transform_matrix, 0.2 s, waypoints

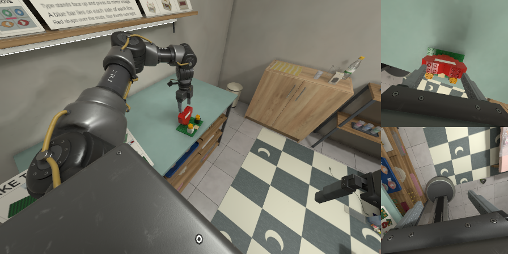R 350 -148 350, 0 -1 -100, 0 -100 1, 110. L 566 496 153, -3 -1 -100, 99 16 -3, 85. Base. Head 40 47. Camera 115 82 642, 52 42 -74, 64 -77 1
right matrix: 1.000 0.001 -0.001 0.350 0.001 -1.000 -0.006 -0.148 -0.001 0.006 -1.000 0.350; gripper: 0.110
left matrix: -0.160 0.987 -0.029 0.566 0.987 0.159 -0.013 0.496 -0.009 -0.031 -0.999 0.153; gripper: 0.085
base: 0.000 0.000 0.000
head: 0.698 0.819

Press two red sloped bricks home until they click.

right matrix: 1.000 0.001 -0.001 0.345 0.001 -1.000 0.001 -0.154 -0.001 -0.001 -1.000 0.349
left matrix: 0.472 0.878 0.072 0.541 0.880 -0.475 0.017 0.488 0.049 0.056 -0.997 0.178; gripper: 0.055
